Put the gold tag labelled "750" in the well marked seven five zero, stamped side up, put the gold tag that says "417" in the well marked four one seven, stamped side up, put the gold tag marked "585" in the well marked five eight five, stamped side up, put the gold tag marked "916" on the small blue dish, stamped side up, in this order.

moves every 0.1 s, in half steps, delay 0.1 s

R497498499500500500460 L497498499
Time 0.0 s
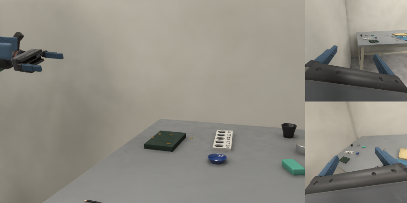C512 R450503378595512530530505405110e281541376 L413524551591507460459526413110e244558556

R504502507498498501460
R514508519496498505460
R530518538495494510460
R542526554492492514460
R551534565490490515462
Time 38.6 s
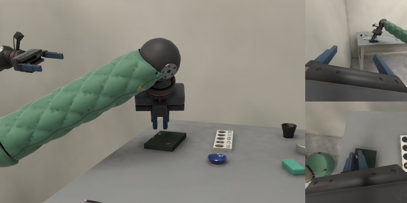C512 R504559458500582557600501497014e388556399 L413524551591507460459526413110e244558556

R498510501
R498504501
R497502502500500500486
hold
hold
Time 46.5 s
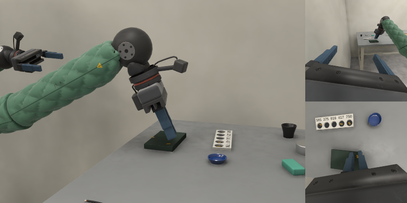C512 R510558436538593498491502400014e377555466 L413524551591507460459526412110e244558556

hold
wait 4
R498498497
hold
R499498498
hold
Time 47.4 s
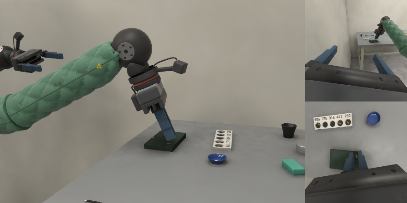C512 R510559436538593498491502400014e377555465 L413524551591507460459526412110e244558556

hold
R499508498
R499516498
R497518499
R497512499
R499506498
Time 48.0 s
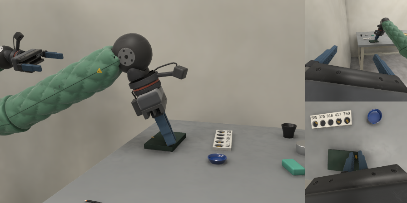C512 R510561436538593498491502400014e375555466 L413524551591507460459526412110e244558556

hold
hold
R499504498500500500486
hold
R500504500501500502500
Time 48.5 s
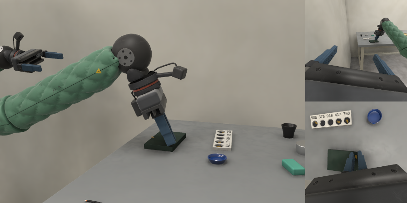C512 R510562436538592498491501400000e375555465 L412524551591507460459526412110e244558556

hold
R498504501
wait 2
R498498501498500501500
R498494501498500501512
hold
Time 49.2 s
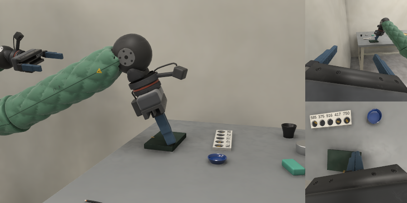C512 R510561436537593497491500400000e376555466 L413524551591507460459526412110e244558556

hold
hold
hold
hold
R499496498
R499494498499500498488
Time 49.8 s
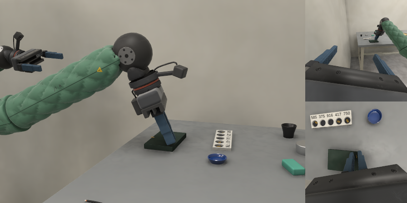C512 R510561436537593497491501400012e376555466 L413524551591507460459526412110e244558556

hold
hold
hold
hold
hold
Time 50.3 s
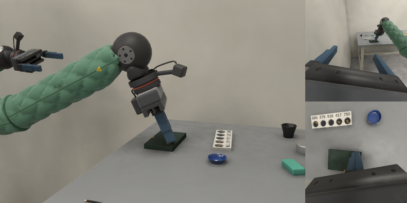C512 R510561436538593497491500400000e375555466 L413524551591507460459526412110e244558556

R500498500500500500508
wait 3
R499498498
hold
R499500498500500500494
hold
hold
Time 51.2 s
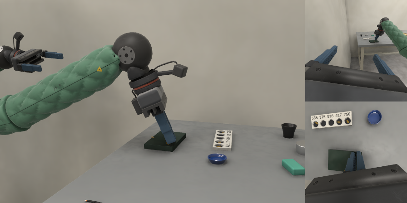C512 R510561436538593497491500400005e375555466 L413524551591507460459526412110e244558556

hold
hold
hold
R500482500500498500500e514492512
R505468504498492501500e523488519
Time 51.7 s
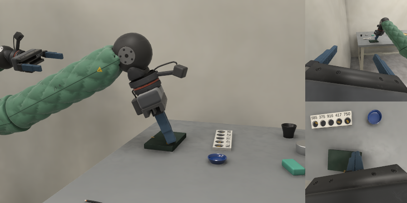C512 R510561436538593497491500400000e376555467 L413524551591507460459526412110e244558556

R516470511497484499500e529484520
R524484516496478498500e526490505
R533492524495472499500
R541496529495468499500
R545496531495466499500
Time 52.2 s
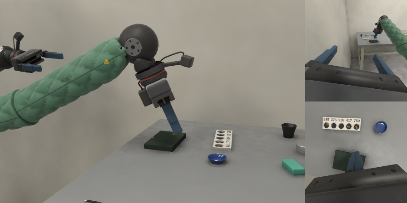C512 R516556441538592500510496401000e383553467 L412524551591507460459526412110e244558556

R545498531493464497500e537498468
R546496533493464497500e538498465
R545498531495464496500e539496467
R543496532496466498500e540492473
R542496531496466498500e540492473
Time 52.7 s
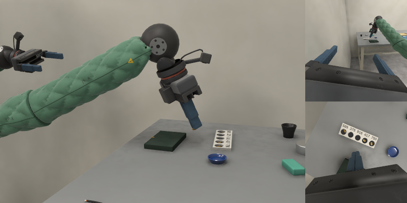C512 R530556450539592508542490410000e392552459 L413524551591507460459526412110e243558556

R534498526495466496500
R526502519495470496500
R524508520496474498500
R529512520497478499500
R521516515497482499500
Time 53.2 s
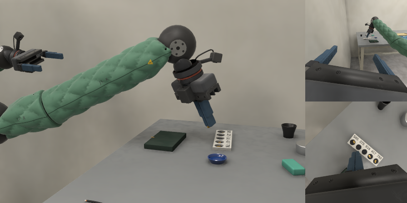C512 R537558456538592514562486423000e399551453 L413524551591507460459526412110e243558556

R512514509497488499500
R502504503499494498500
hold
R497496499
hold
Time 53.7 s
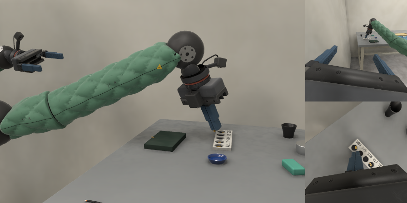C512 R540560458537592515568484428000e400551452 L413524551591507460459526412110e243558556

R500498500
R508500509501500502500
R517500516
R520500518504500502500
R518500517
